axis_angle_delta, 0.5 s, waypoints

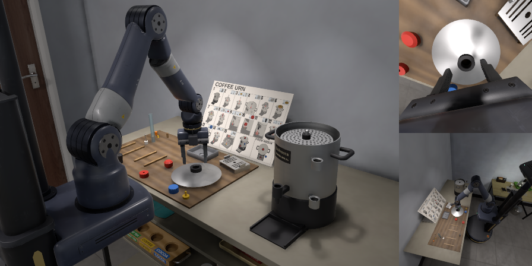R 472 66 860, 0 0 -100, 72 -69 0, 67. Base. Camera -342 -832 1460, 64 67 -38, 71 -70 -6

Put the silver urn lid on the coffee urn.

position: 0.2 -0.2 -3.0; rotation: 0.72 0.10 -0.68 0.5
base: 0.0 0.0 0.0
